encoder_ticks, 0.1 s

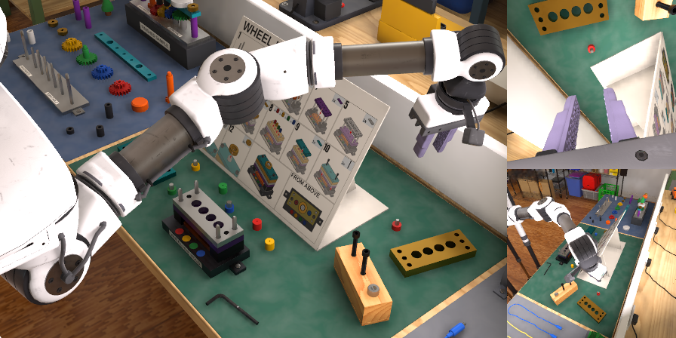R joints -10 110 98 52 84 104 67, 883 -123 1107, 6 27 -96, -96 27 2, 28. Torso joints 672. Base. Camera 55 -709 1861, 47 61 -64, 79 -61 0
1931,3298,3162,2637,3004,3230,2809,28,672,0,0,2048

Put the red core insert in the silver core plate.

1927,3298,3161,2640,3003,3229,2809,28,672,0,3,2048
